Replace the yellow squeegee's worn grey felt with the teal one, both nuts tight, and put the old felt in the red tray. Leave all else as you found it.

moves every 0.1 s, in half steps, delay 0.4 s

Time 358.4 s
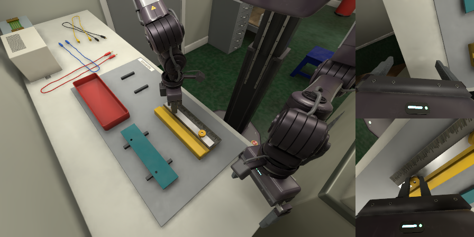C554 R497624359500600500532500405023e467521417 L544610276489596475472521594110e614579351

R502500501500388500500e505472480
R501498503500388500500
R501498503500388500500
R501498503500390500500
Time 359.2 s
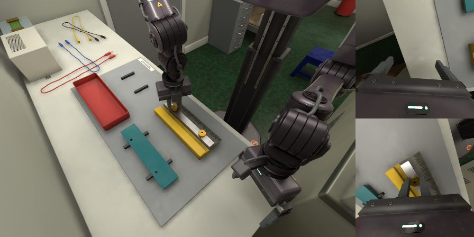C554 R498623359500600500589500545023e468509410 L544610276489596475472521594110e614579351

R501498503500388500500
R501498503500396500512
R502498501500436500500
R502498501500478500500
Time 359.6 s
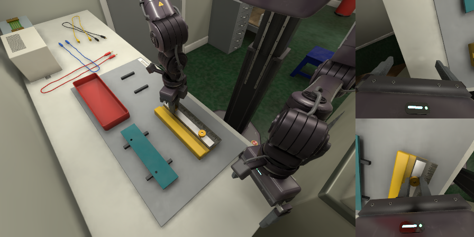C554 R498623359500600500524500597023e468509410 L544610276489596475472521594110e614579351

hold
hold
hold
R500500500500548500500
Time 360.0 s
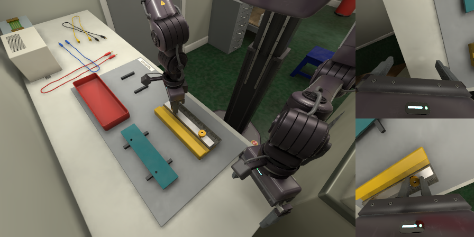C554 R498623359500600500474500597035e469505408 L544610276489596475472521594110e614579351

R499500502500596500500
R500500504500610500500
R501498503500612500500
R502498501500612500500
R501498503499612502500
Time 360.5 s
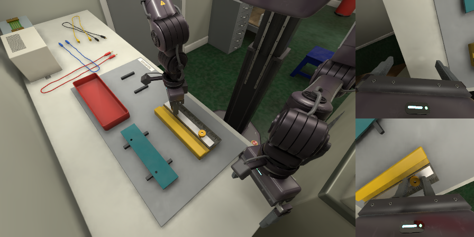C554 R498623359500600500499500600035e468509410 L544610276488596475472521594110e614579351

R501500503499610502500
R502500501500610500500
R502498501500612500500e500522509
R502498501500612500500
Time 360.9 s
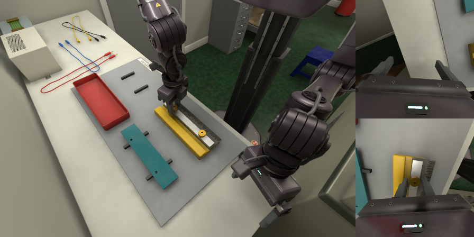C554 R498623359500600500575500566035e467515414 L544610276489596475472521594110e614579351

R502498501500612500500
R501500503500612500500
R501500503500610500500
R502500501500610500500
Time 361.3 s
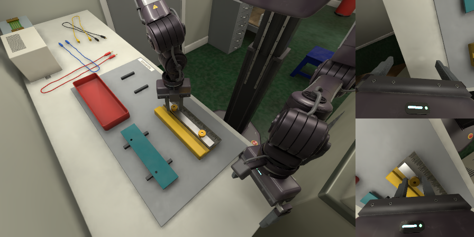C554 R498623359500600500599500486035e467521417 L544610276489596475472521594110e614579351

R502498501499612502500e505518504
R501498503500612500500
R502500501500612500500e502508501
R502500501500612500500e502504496
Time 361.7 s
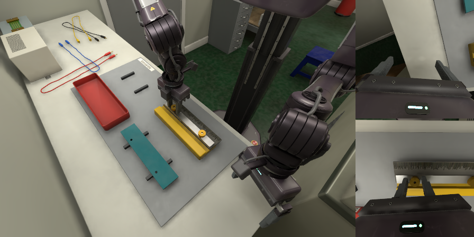C554 R498623359500600500555500417035e467527420 L544610276489596475472521594110e614579351

R502498501500610500500e501502498
R501498503500612500500e500496496
R501498503500612500500
R502498501500604500465e501498494
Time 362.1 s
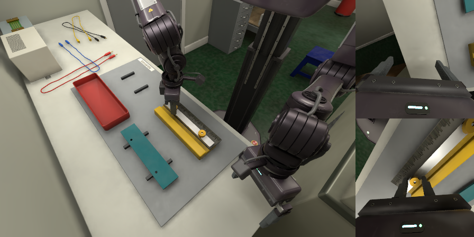C554 R497624359500600500472500404035e468529421 L544610276489596475472521594110e614579351

R501500503500564500500
R502498501500522500500
hold
R502498501
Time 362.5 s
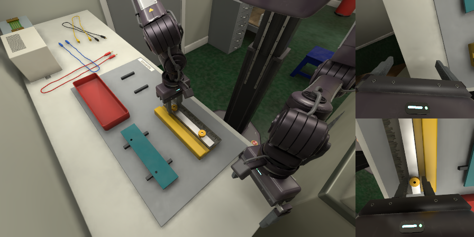C554 R497624359500600500410500457035e468529421 L544610276489596475472521594110e614579351

hold
R502498501500492500500
R502498501500452500500e499488493
R502498501500410500500
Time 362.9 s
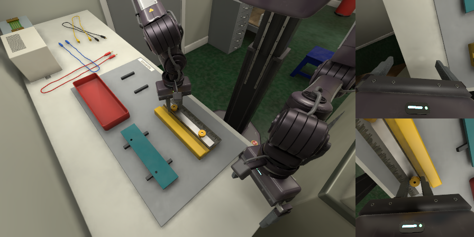C554 R497623359500600500403500475024e468529421 L544610276489596475472521594110e614579351

R502498501500392500500e498476486
R502498501500388500500
R502498501500388500500
R502498501500388500500e499472484
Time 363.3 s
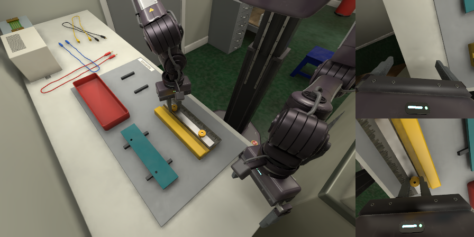C554 R497623359500600500413500452023e467527420 L544609276489596475472521594110e614579351

R502498501500388500500
R502498501500388500500
R504498502500388500500
R504498502500388500500e504474482
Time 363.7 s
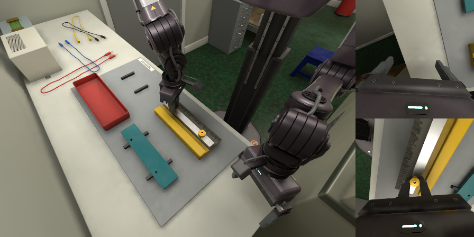C554 R497623359500600500479500402023e467521417 L544610276489596475472521594110e614579351

R502498501500388500500
R502498501500388500500
R502498501500388500500e506468478
R501498503500388500500
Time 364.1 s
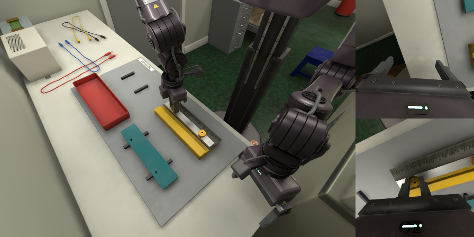C554 R497623359500600500560500420023e467515414 L544610276489596475472521594110e614579351

R501498503500390500500e503490493 Le495502496
R501498503500390500500e500504500 Le495494497
R501498503500388500500e502500496 Le496494498
R501498503500388500500e501502498 Le496494498
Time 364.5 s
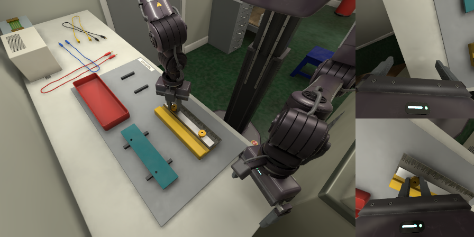C554 R498623359500600500600500494023e468509410 L544610276489596475472521594110e614580351

R501498503500388500500e502500496 Le497496496
R501498503500388500500e501500498 Le495498497
R502498501500388500500
R502498501500396500512
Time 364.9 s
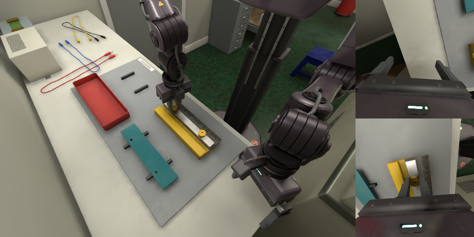C554 R498623359500600500570500571023e468509410 L544609276488596475472521594110e614579351

R500498500500436500500
R500498500500478500500
hold
R501500503
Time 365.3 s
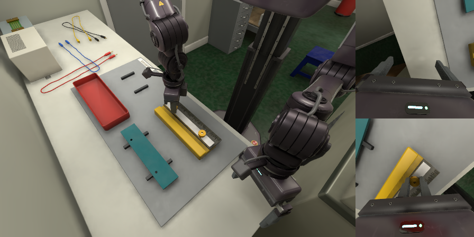C554 R498623359500600500493500600023e469506408 L544610276489596475472521594110e614579351

hold
R501498503500508500500
R502498501500548500500
R502498501500590500500
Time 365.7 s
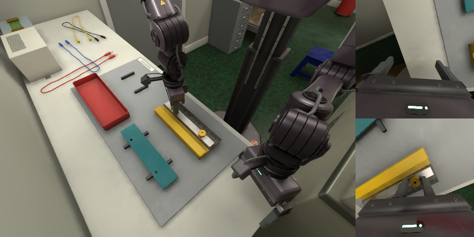C554 R497623359500600500474500597035e469505408 L544610276489596475472521594110e614579351

R501500503500608500500
R501500503500612500500
R501498503500612500500
R501498503499610502500
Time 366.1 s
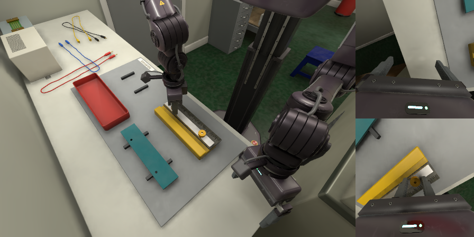C554 R498623359500600500510500599035e468508410 L544610276488596475472521594110e614579351

R503500504500612500500
R502500501500612500500
R500498500500612500500e501522507
R502498501500610500500
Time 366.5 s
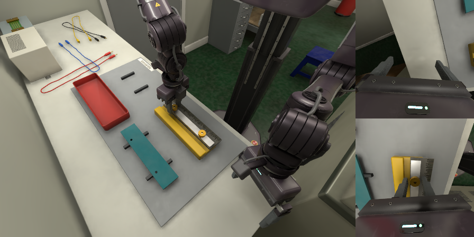C554 R497623359500600500582500558035e467515414 L544610276489596475472521594110e614579351

R502498501500610500500
R501500503500612500500
R501500503499612502500
R502498501499612502500
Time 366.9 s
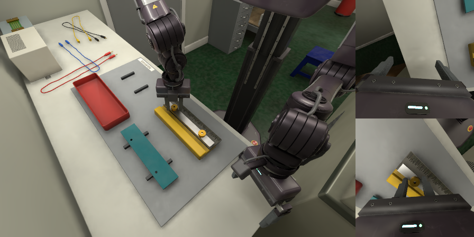C554 R497623359500600500597500476035e467521417 L544610276489596475472521594110e614579351

R502498501500610500500e505520504
R501500503500610500500
R502500501500612500500e503508499
R502498501500612500500e500496496
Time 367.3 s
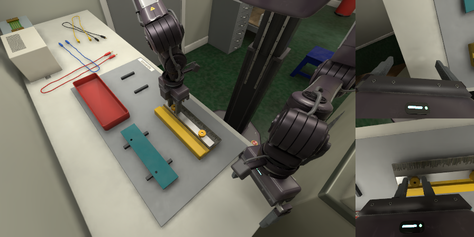C554 R498623359500600500545500411035e467527420 L544610276489596475472521594110e614579351

R502498501500612500500
R502498501500612500500e501500498
R501500503500612500500
R502498501500602500465e500496496
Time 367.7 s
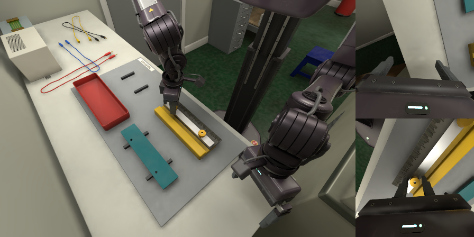C554 R497623359500600500462500407035e468528421 L544610276489596475472521594110e614579351

R503500504500564500500
hold
Re500496496
R501498503500500500500
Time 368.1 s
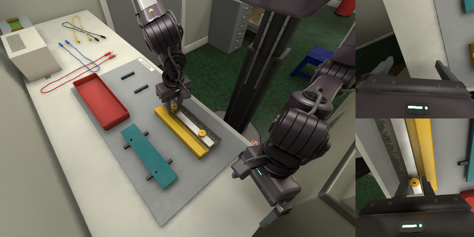C554 R498624359500600500406500465035e468529421 L544610276489596475472521594110e614579351

hold
hold
hold
hold
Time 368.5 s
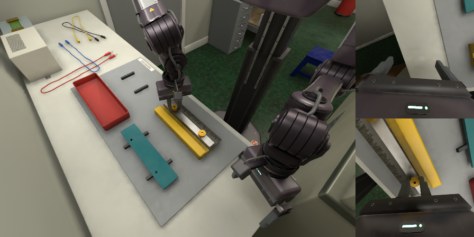C554 R498623359500600500403500475023e467528421 L544610276489596475472521594110e614579351

R501498503500454500500
R501498503500408500500
R501498503500394500500e498476486
R501498503500392500500
R501498503500392500500
R501498503500392500500
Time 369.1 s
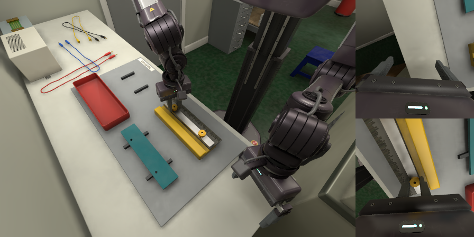C554 R498623359500600500417500444023e467527420 L544610276488596475472521594110e614579351

R500498500500392500500e500470480
R500498500500392500500
R500498500499394502500
R502498501499394502500
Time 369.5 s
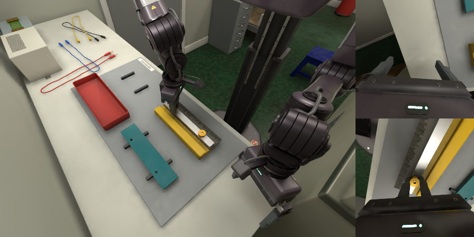C554 R498623359500600500485500401023e467522418 L544610276489596475472521594110e614579351

R502498501500392500500
R502498501500392500500e506472478
R502498501499394502500
R502498501499394502500
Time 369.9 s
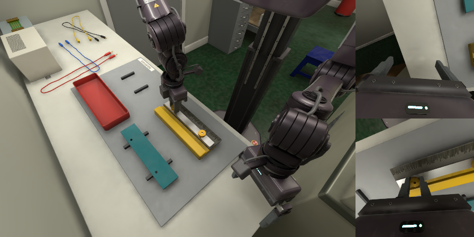C554 R498623359500600500562500422023e467516415 L544610276489596475472521594110e614579351

R502498501500392500500e507484486
R502498501500392500500e505492489
R502498501499394502500e501502498 Le495500496
R502498501500394500500e501502498 Le495498496
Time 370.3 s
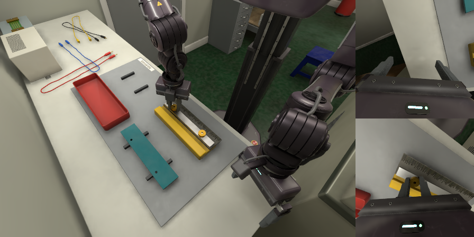C554 R498623359500600500600500493023e468509411 L544610276489596475472521594110e614579351

R502498501500392500500e501502498 Le495496496
R502498501500392500500e500504500 Le495498496
R502498501500392500500e501500498 Le496498494
R502498501500400500500
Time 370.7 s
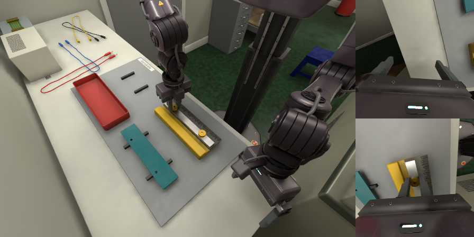C554 R497623359500600500573500568023e468508410 L544609276489596475472521594110e614579351

R502494501500438500500
R502490501
R502492501
hold
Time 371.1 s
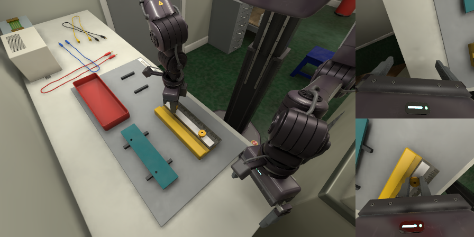C554 R498623359500600500502500600023e469508409 L544610276488596475472521594110e614579350

hold
hold
R501490503500522500500
R500482500500550500500
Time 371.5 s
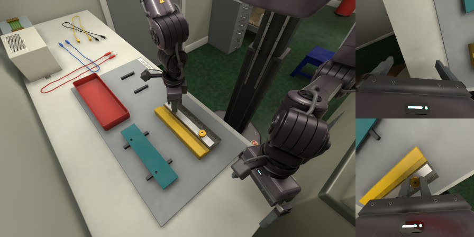C554 R498622359500600500493500600023e469506409 L544610276489596475472521594110e614579350

R494482488500578500500
R489484477500598500500
R481486465499606502500
R476490453499608502500
R472496442500610500500
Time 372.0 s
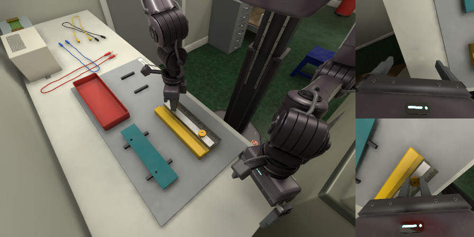C554 R497619358500600500528500596023e468507411 L544609276489596475472521594110e614579350

R470502437500610500500
R470514442499608502500
R476526453497608501500
R481532465497610501500
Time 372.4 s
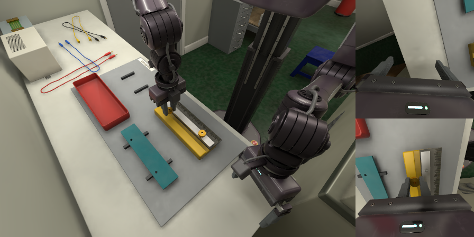C554 R492617347500600500590500544023e470513408 L544610276489596475472521594110e614579350

R488534474499604502500
R492536485500584500500
R497536492500562500500
R499528497499532502500
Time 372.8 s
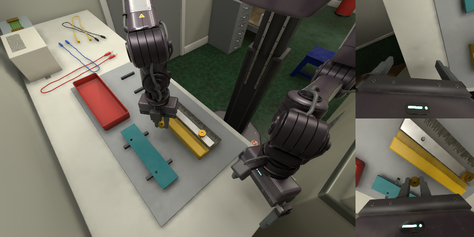C554 R486623336500600500592500462023e475522402 L544610276488596475472521594110e614579350

R501520503499510502513
R501510503
R501502503
hold
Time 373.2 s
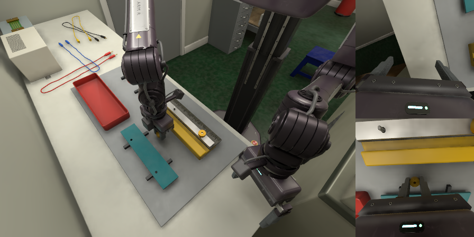C554 R485631333500600500565500424023e479530399 L544610276489596475472521594110e614579350

hold
hold
hold
hold
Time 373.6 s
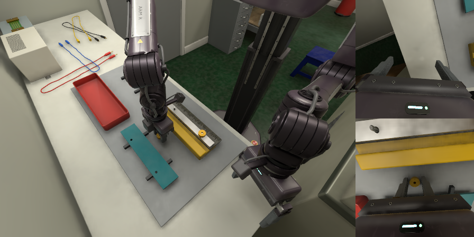C554 R485632333500600500564500423036e479530399 L544610276489596475472521594110e614579350

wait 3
R501496503
hold
R501498503
hold
R501498503500504500500
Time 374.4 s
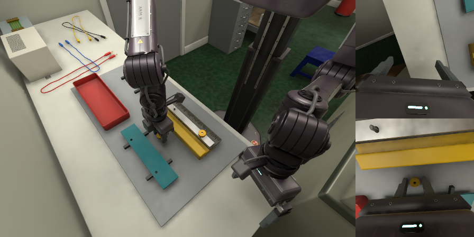C554 R485632333500600500564500423036e479530399 L544610276489596475472521594110e614579350

R501488503500522500500
R501478503500544500500
R505468503498570499500e494496504
R510462502500592500500
R521458499500600500500e500498500
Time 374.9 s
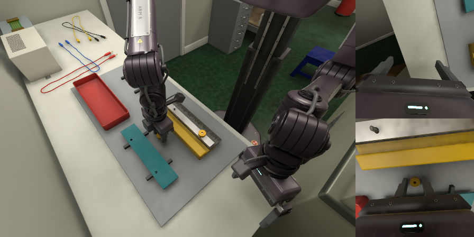C554 R485631333500600500558500419036e479530400 L544610276489596475472521594110e614579350

R537460497500602500500e500486496
R546462495500600500500e503486488
R555468495500598500500e509490482
R564478495500598500500e513492477
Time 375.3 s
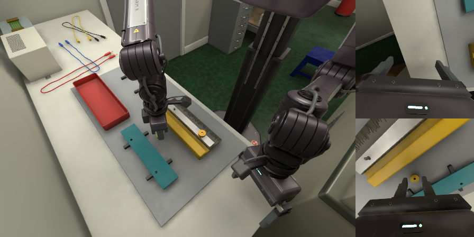C554 R487623333500600500498500400036e477530402 L544609276489596475472521594110e614579350

R574488493501598498500e520496472
R577494492501600498500e523486465
R576496494500602500500e524470458
R567498494500602500500e524470463
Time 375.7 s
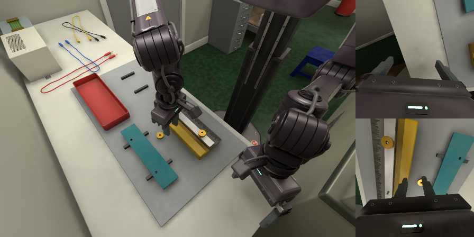C554 R499617332499600500430499429036e478527399 L544610276489596475472521594110e614579350

R557500496500602500500e523494475
R540502499500584500500e520516485
R527504499500558500500e515518492
R515504501498534499500
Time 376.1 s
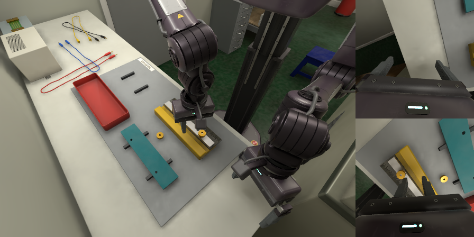C554 R515616330500600500400500498036e483522391 L544610276488596475472521594110e614579350

R508502502498516499500
R503498504500506500500
hold
hold
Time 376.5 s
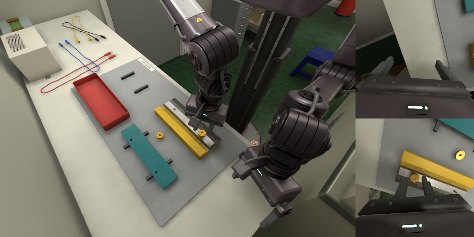C554 R522617329500600500410500544036e487525389 L544610276489596475472521594110e614579350

hold
R497514505
R494528508
R497530507
R498524504
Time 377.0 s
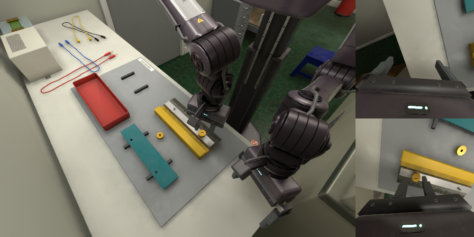C554 R522617329500600500411500547036e487525389 L544610276488596475472521594110e614579350

R501514503
hold
hold
R501498503500500500464
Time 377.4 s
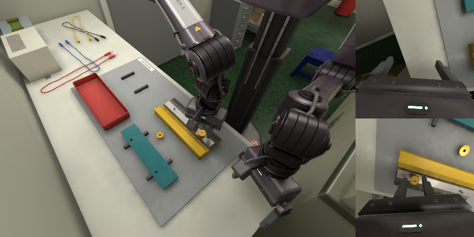C554 R521622330500600500411500546036e487529390 L544610276488596475472521594110e614579350

hold
hold
hold
hold
hold
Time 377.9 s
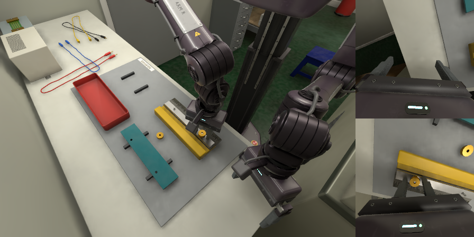C554 R522624330500600500411500546036e488529390 L544610276488596475472521594110e614579350

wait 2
R501500503500496500500
R501502503500484500500
R501502503500450500500
R501504503500418500500
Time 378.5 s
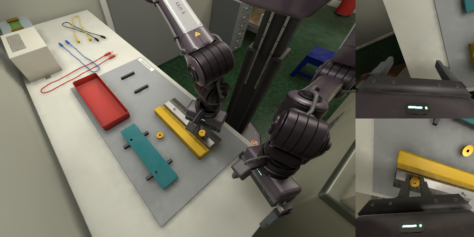C554 R521624330500600500411499546023e488529390 L544610276488596475472521594110e614579350

R501504503500400500500e503474488
R499504502500392500500
R499504502500390500500
R499502502500390500500e508468484
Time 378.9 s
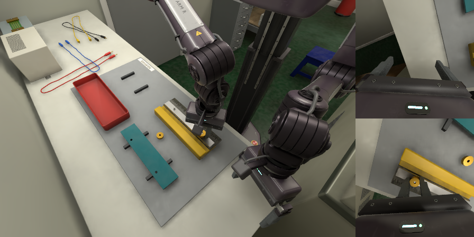C554 R522624330500600500401500513023e488527389 L544610276488596475472521594110e614579350

R499502502500390500500
R499502502500390500500
R499502502500390500500e516464481
R499502502500390500500
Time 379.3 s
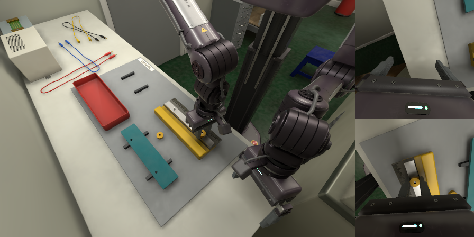C554 R522624330500600500423500436023e488519386 L544610276488596475472521594110e614579350

R499502502500388500500
R499502502500388500500
R499502502499390502500
R499502502499390502500e510492494 Le495500497
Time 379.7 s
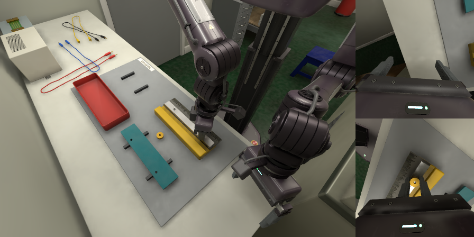C554 R522624330500600500497500400023e491511383 L544609276488596475472521594110e614579350

R499502502500390500500e504500495
R499502502500390500500e504500495
R499502502500388500500e502504496
R499502502498390499500e500508500 Le496496498
